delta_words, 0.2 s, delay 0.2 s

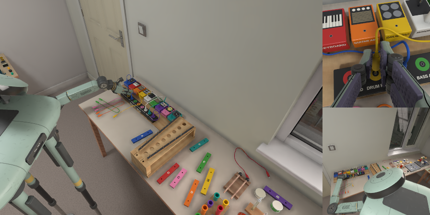R -258 1033 1241, 64 66 38, 51 0 -86, 11. Base. Camera 1108, -1 70 72, 100 1 0

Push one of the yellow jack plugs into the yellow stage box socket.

R left 14 down 1 near 8 tipnear 3 tipleft 4 close 5 B500500500
